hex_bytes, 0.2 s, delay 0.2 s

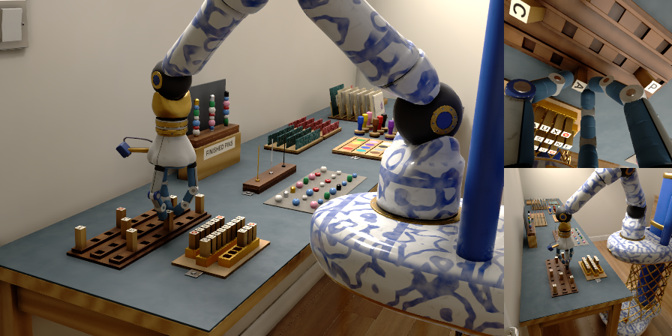R -141 427 1163, 0 100 0, 46 0 89, 16, tips 0 -28 147, 9 4 147, -8 5 146. Base. Camera 482, 1 28 96, 100 -4 0

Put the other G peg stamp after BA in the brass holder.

800800800800800800EB48008008007D67F27F28137F07F4800800800
